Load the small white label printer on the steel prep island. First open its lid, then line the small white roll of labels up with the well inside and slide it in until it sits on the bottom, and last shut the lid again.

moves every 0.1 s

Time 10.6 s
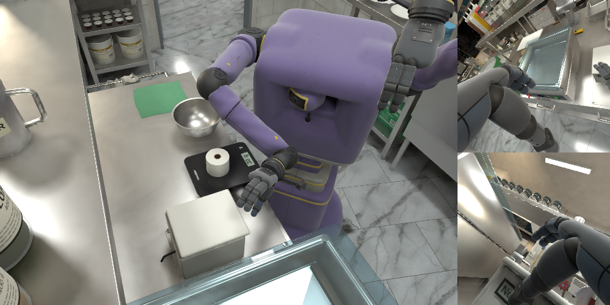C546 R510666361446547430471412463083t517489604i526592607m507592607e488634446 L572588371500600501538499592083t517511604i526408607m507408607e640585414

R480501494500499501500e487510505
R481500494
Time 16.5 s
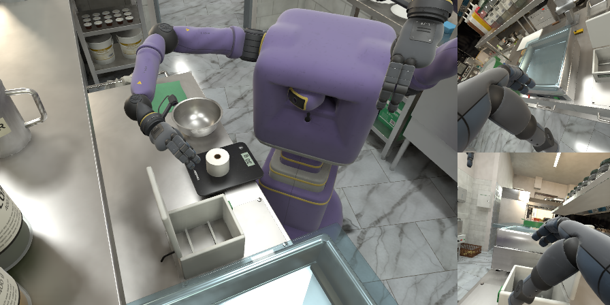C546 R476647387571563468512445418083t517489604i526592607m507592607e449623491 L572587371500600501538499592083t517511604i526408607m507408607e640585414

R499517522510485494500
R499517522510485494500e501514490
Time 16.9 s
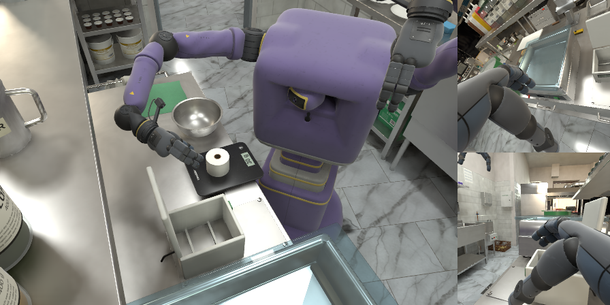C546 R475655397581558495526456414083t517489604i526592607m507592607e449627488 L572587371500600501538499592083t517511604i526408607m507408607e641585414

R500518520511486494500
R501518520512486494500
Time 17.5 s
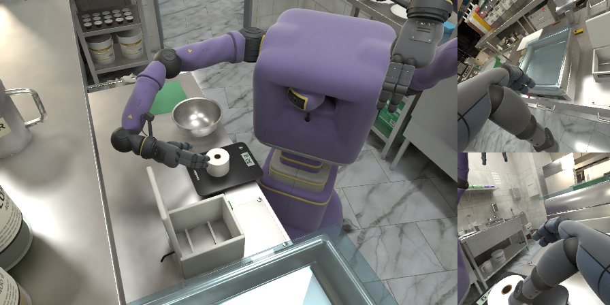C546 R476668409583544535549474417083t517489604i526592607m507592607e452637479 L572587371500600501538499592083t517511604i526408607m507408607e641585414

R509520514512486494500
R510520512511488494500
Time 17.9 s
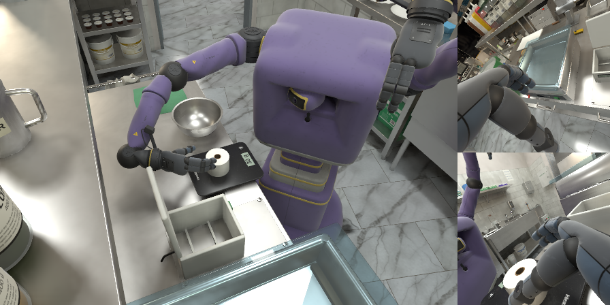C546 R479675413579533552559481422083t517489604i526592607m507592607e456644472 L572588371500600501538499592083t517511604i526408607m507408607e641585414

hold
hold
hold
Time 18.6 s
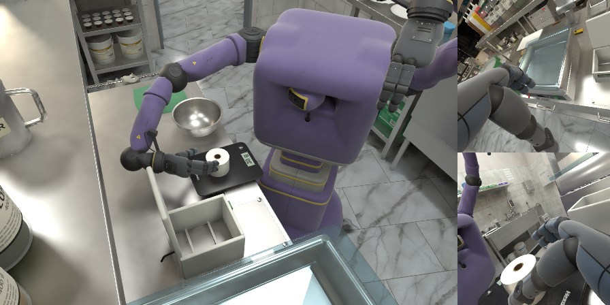C546 R481679414579533552560481422083t517489604i526592607m507592607e456646472 L572587371500600501538499592083t517511604i526408607m507408607e641585414

R514518506
R514515508
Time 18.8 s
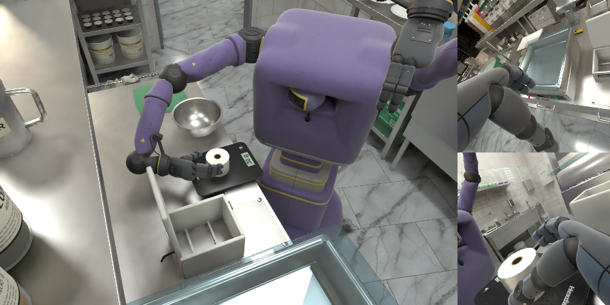C546 R484683415579533552560481422083t517489604i526592607m507592607e456647473 L572588371500600501538499592083t517511604i526408607m507408607e641585414

R515513510
R515511510
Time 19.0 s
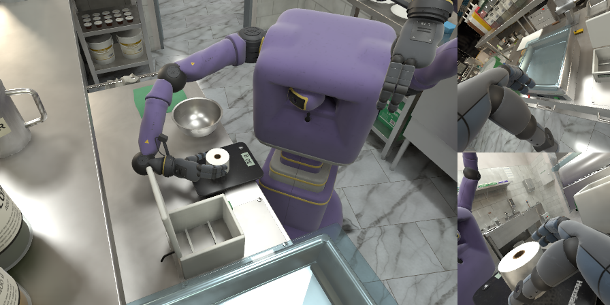C546 R487686417579533552559481422083t517489604i526592607m507592607e455648474 L572587371500600501538499592083t517511604i526408607m507408607e641585414

R513508509
R509505507
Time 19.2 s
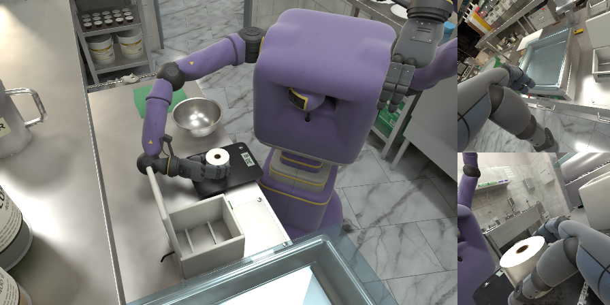C546 R489688418579533552559481422083t517489604i526592607m507592607e454648476 L572587371500600501538499592083t517511604i526408607m507408607e641585414

hold
hold
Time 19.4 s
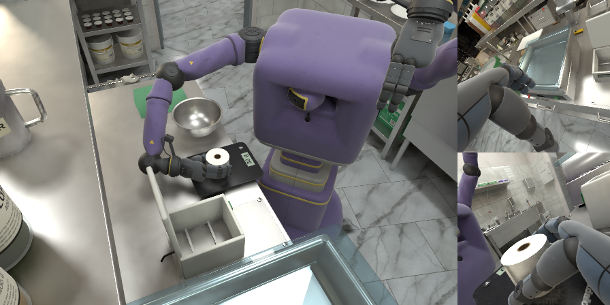C546 R490689419579534552559481422083t517489604i526592607m507592607e453648477 L572587371500600501538499592083t517511604i526408607m507408607e641585414

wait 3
R501498500
hold
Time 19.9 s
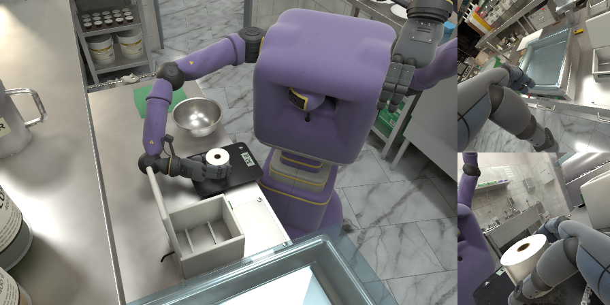C546 R490689419579534552559481422083t517489604i526592607m507592607e453648477 L572588371500600501538499592083t517511604i526408607m507408607e641585414

hold
hold
Rt500513502i500488500m500488500
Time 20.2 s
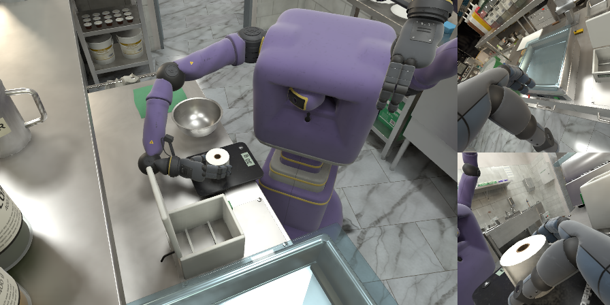C546 R490689418579534552559481422083t517489604i526592607m507592607e454648476 L572588371500600501538499592083t517511604i526408607m507408607e641585414

hold
Rt500512501i500489500m500489500
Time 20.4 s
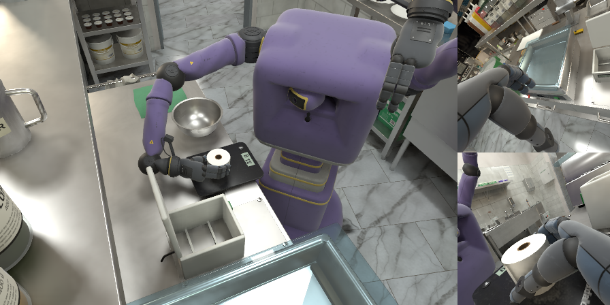C546 R490689418579534552559481422076t516494605i526585607m507585607e454648476 L572588371500600501538499592083t517511604i526408607m507408607e641585414

Rt501502501i500501500m500502500
Rt501506503i500498501m500500501
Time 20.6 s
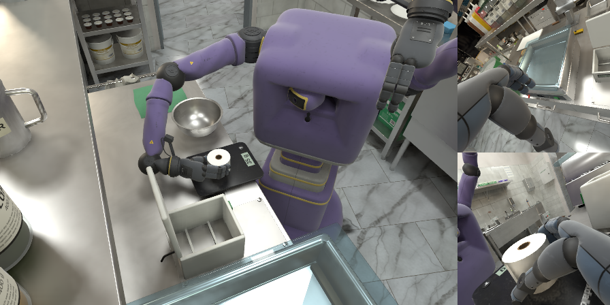C546 R490689418579534552559481422075t516495605i526585606m507585606e454648476 L572588371500600501538499592083t517511604i526408607m507408607e641585414

Rt501510503i500494501m500498501
R501491501i500492501
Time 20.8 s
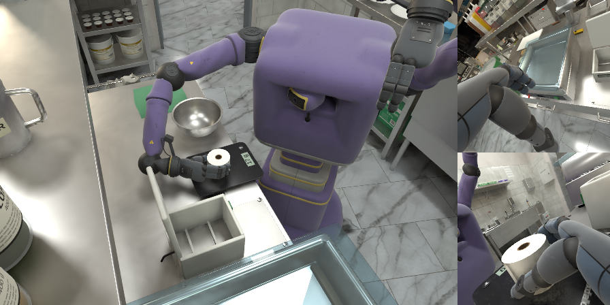C546 R490689418579534552559481422071t517499607i526585607m507585607e454648476 L572588371500600501538499592083t517511604i526408607m507408607e641585414

R501479501m500498500e499487500
R502470495497504501500t500506501i500492500m500498500
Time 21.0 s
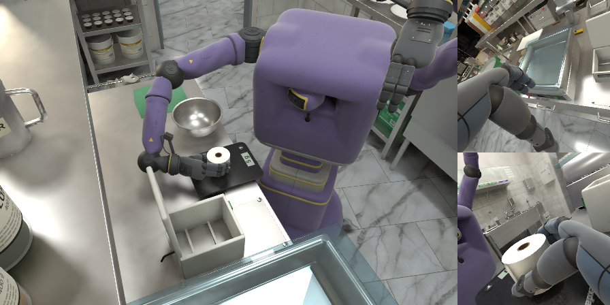C546 R490686418579533552559481422069t516500607i526584607m507584607e453645477 L572588371500600501538499592083t517511604i526408607m507408607e641585414

R504465485492509502500m500498500
R505467480490513502500
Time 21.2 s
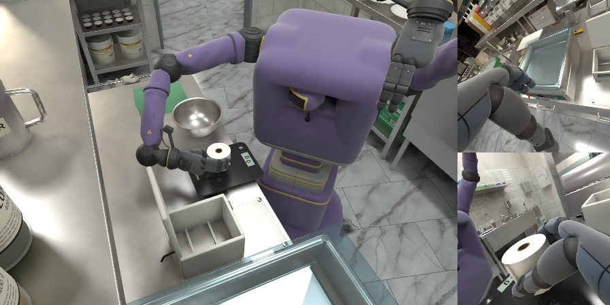C546 R491678415581537545555478419068t516500607i526583607m507583607e452641479 L572587371500600501538499592083t517511604i526408607m507408607e641585414

R504472480489515501500t501507500m500498500
R503477482490516501500
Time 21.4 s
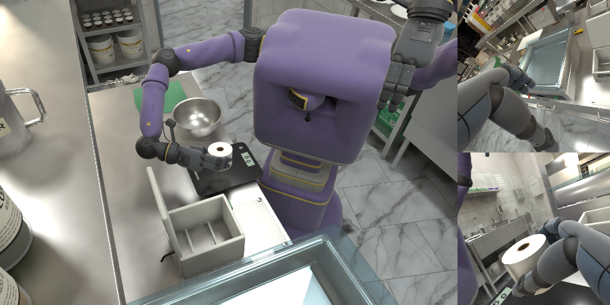C546 R491672410585541533546472416067t516500607i526583607m507583607e450638482 L572587371500600501538499592083t517511604i526408607m507408607e641585414

R502478484490516501500i500493500
R501479484490516501500t501507500i500492500m500497500
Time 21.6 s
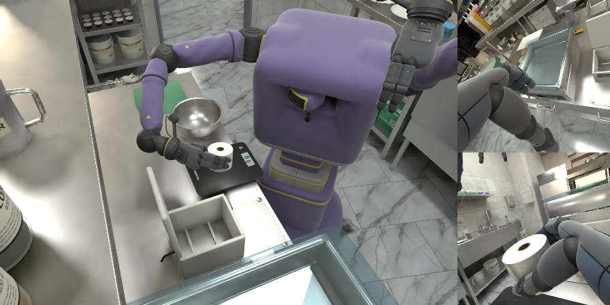C546 R492668406588544519536466413066t516501606i526582607m507582607e449636486 L572588371500600501538499592083t517511604i526408607m507408607e640585414

R501479484491517501500
R500480484492517501500t501509500i500492500m500497500
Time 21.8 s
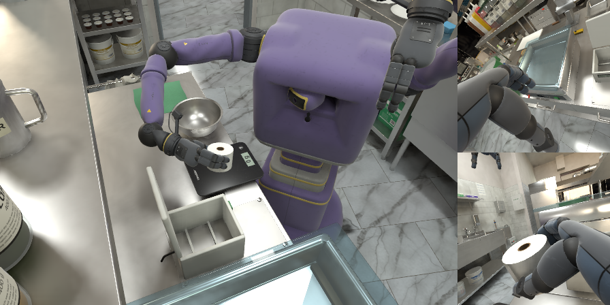C546 R491664403589545509528461412065t516501606i526582607m507582607e447635489 L572587371500600501538499592083t517511604i526408607m507408607e640585414

R500479485492517501500
R499480486493517502500
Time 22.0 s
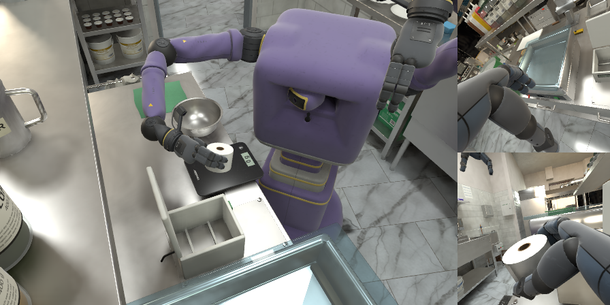C546 R491659398589546491514455412064t516501606i526581607m507581607e446635492 L572588371500600501538499592083t517511604i526408607m507408607e640585414

R499481486494518503500t502510501i500491500m500496500
R498481486495518503500
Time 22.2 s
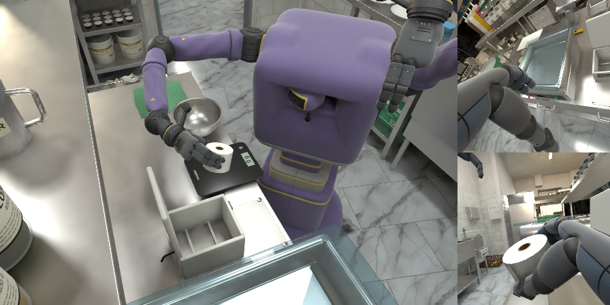C546 R490655394586547478503452413064t516501606i526581607m507581607e445634495 L572587371500600501538499592083t517511604i526408607m507408607e640585414

R497482487495518503500
R497483488496518504500
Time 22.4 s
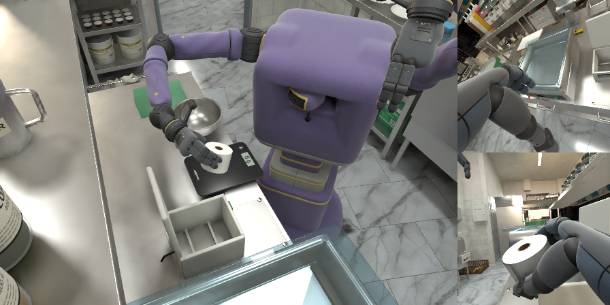C546 R489652391581548465493449415063t516501606i526580607m507580607e445634497 L572587371500600501538499592083t517511604i526408607m507408607e640585414

R497484489498518505500
R497484489500518506500
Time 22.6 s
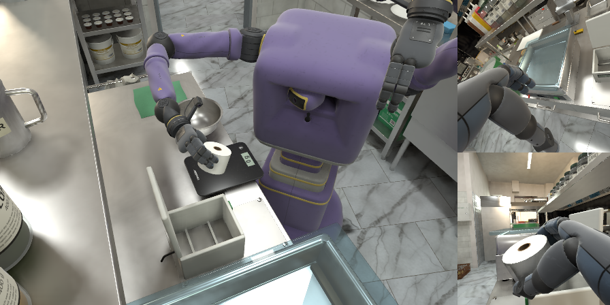C546 R488649388573550454483447417063t516501606i526580607m507580607e445633499 L572588371500600501538499592083t517511604i526408607m507408607e640585414

R497486490501518506500
R497488491502517507500
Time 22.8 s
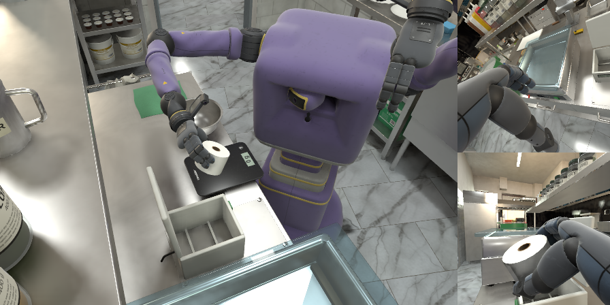C546 R487646386564553445475447419063t516501606i526580607m507580607e445631499 L572587371500600501538499592083t517511604i526408607m507408607e640585414

R497490492503516508500
R497491493504516509500
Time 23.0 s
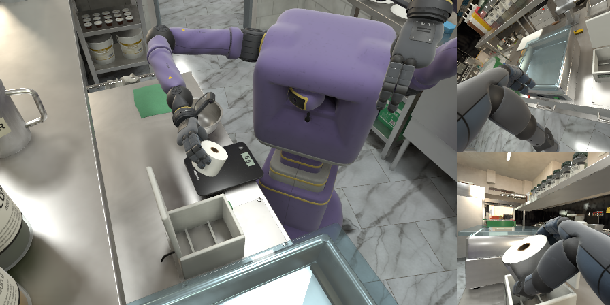C546 R486644383554558439468447421063t516501606i526580607m507580607e446627498 L572588371500600501538499592083t517511604i526408607m507408607e640585414

R497492494504516509500e507480492
R498493495505515510500e509481488
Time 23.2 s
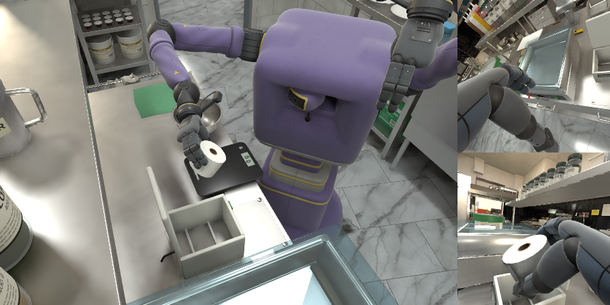C546 R485643382542563435462447424063t516501606i526580607m507580607e447622497 L572588371500600501538499592083t517511604i526408607m507408607e640585414

R498494495507515510500
R498493495507514510500
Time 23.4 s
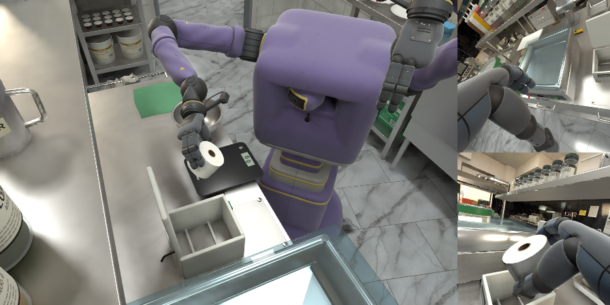C546 R484642381530569435458448426063t516501606i526580607m507580607e449617495 L572588371500600501538499592083t517511604i526408607m507408607e640585414

R498493495507514510500
R498493495508513510500
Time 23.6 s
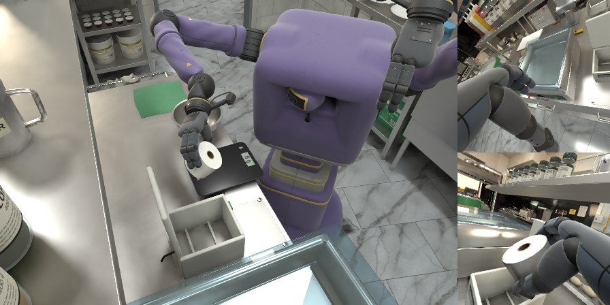C546 R483641380518575436454449427063t516501606i526580607m507580607e452612492 L572587371500600501538499592083t517511604i526408607m507408607e640585414

R499493494509513511500
R500493494509513511500
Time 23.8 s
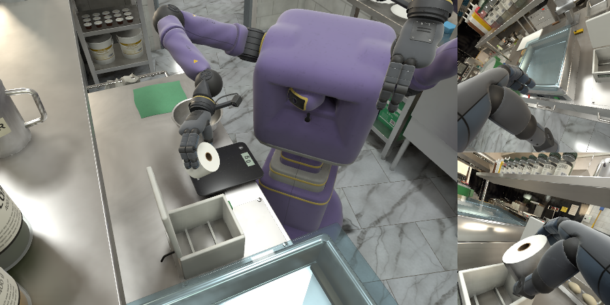C546 R482640378506580440451450428063t516501606i526580607m507580607e456607488 L572587371500600501538499592083t517511604i526408607m507408607e640585414

R501493494510513510500e527476477
R501492493510512510500e529477477
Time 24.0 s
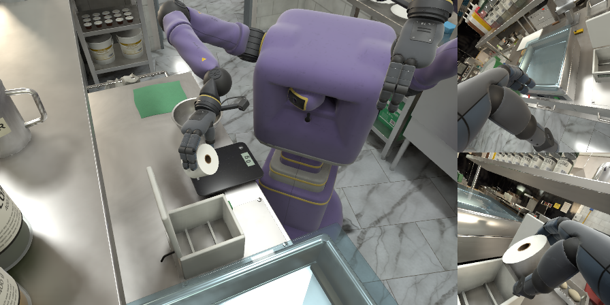C546 R482639377495584446447452430063t516501606i526580607m507580607e462602484 L572587371500600501538499592083t517511604i526408607m507408607e640585414

R502491492510512510500
R502493491511512509500
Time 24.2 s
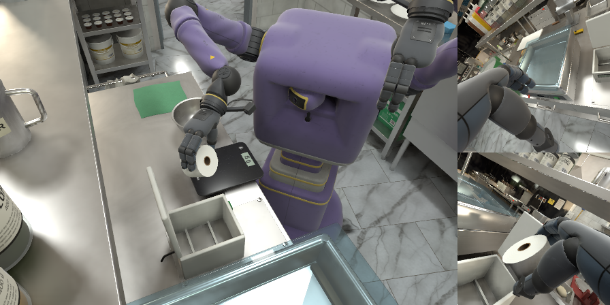C546 R482638375484587454445453431063t516502606i526580607m507580607e468597479 L572587371500600501538499592083t517511604i526408607m507408607e641585414

R503493491511513509500
R504493491511513508500
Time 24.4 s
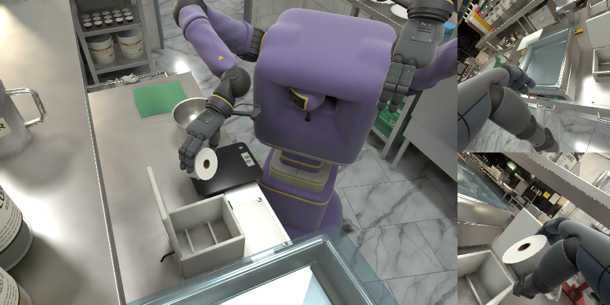C546 R482637374477589461442456432063t516502606i526580607m507580607e475595474 L572588371500600501538499592083t517511604i526408607m507408607e641585414

R504493491511512508500
R504493491512512507500
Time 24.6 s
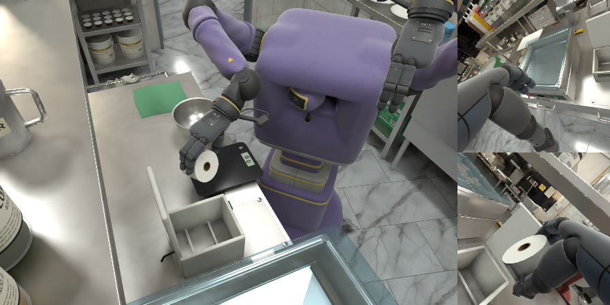C546 R482635372466591474437458434063t516502606i526580607m507580607e482594468 L572588371500600501538499592083t517511604i526408607m507408607e641585414

R503494493512513507500e527514471
R502494494511513507500e523522470
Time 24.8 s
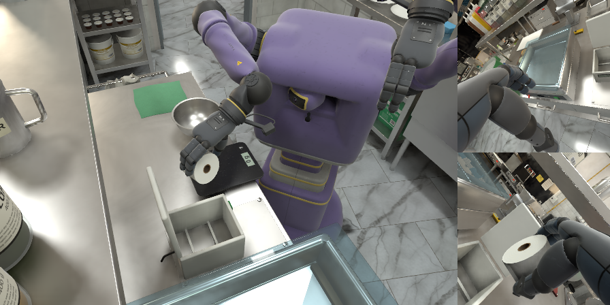C546 R483634370460591487433461437063t516502606i526580607m507580607e488596462 L572588371500600501538499592083t517511604i526408607m507408607e641585414

R500496496511513506500e523525470
R498494499511513506500e527522473
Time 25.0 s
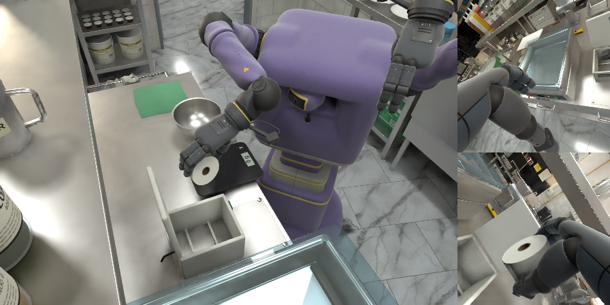C546 R483634369456590499429464440063t516502606i526580607m507580607e493601456 L572588371500600501538499592083t517511604i526408607m507408607e640585414

R496494502511514506500e531521476
R497495503508511504500e526518481
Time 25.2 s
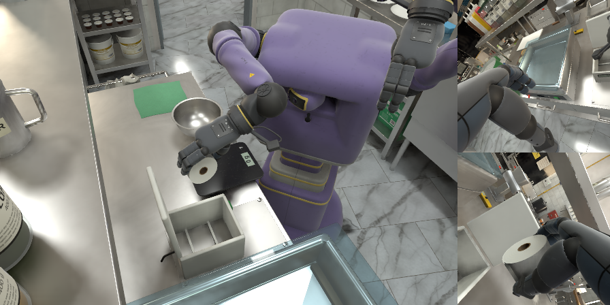C546 R482633369453587511424466445063t516502606i526580607m507580607e499605451 L572588371500600501538499592083t517511604i526408607m507408607e640585414

hold
R499498502500501501500
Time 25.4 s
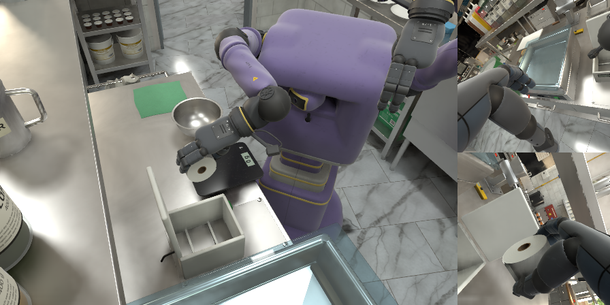C546 R482632370452586516422467447063t516501606i526580607m507580607e502607450 L572588371500600501538499592083t517511604i526408607m507408607e640585414

hold
hold
